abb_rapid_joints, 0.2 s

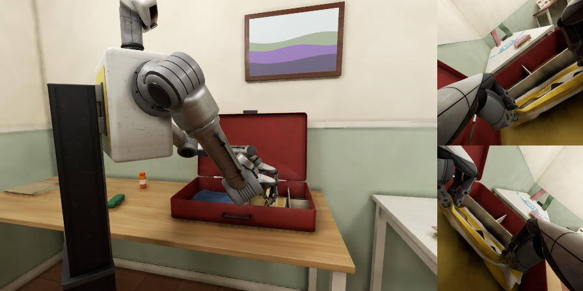R joints 38 -1 -59 69 -13 -94 98, 643 26 90, 11 -8 -99, 81 -57 14, 0, tips 17 40 134, 26 52 135, 4 49 134, -11 51 131. L joints 45 25 -39 60 65 -44 -27, 784 156 88, 9 -10 -99, -68 72 -14, 0, tips 16 -36 134, 25 -51 135, 9 -52 136, -11 -52 132. Torso joints 885. Base. Camera -119 -747 509, 52 84 -14, 85 -53 -2
T_ROB_R: MoveAbsJ [37.9,-1.0,-58.7,68.5,-12.9,-93.7,98.2], vmax, fine, tool0;
T_ROB_R: g_MoveTo 0.0;
T_ROB_R: Set_thumb [16.8,40.0,134.1];
T_ROB_R: Set_index [25.7,52.1,135.1];
T_ROB_R: Set_middle [3.7,48.8,134.2];
T_ROB_R: Set_ring [-11.1,50.9,131.3];
T_ROB_L: MoveAbsJ [44.5,25.0,-38.7,60.2,65.0,-44.0,-27.2], vmax, fine, tool0;
T_ROB_L: g_MoveTo 0.0;
T_ROB_L: Set_thumb [16.1,-35.5,134.1];
T_ROB_L: Set_index [25.0,-50.5,134.5];
T_ROB_L: Set_middle [8.7,-52.2,135.8];
T_ROB_L: Set_ring [-11.4,-51.6,132.0];
Set_torso [885.0];
Set_base [0.0,0.0,0.0];

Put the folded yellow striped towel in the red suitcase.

T_ROB_R: MoveAbsJ [38.2,-1.2,-61.7,67.6,-11.2,-93.7,101.1], vmax, fine, tool0;
T_ROB_R: Set_thumb [21.6,75.9,115.5];
T_ROB_R: Set_index [18.5,31.1,124.4];
T_ROB_R: Set_middle [5.7,39.9,128.9];
T_ROB_R: Set_ring [-11.0,51.8,131.6];
T_ROB_L: MoveAbsJ [42.9,25.8,-38.6,61.3,65.3,-43.5,-28.1], vmax, fine, tool0;
T_ROB_L: g_MoveTo 0.1;
T_ROB_L: Set_thumb [21.0,-73.9,116.0];
T_ROB_L: Set_index [19.0,-30.7,124.6];
T_ROB_L: Set_middle [5.6,-40.6,129.1];
T_ROB_L: Set_ring [-11.4,-51.0,131.7];
Set_base [0.1,-0.1,0.0];
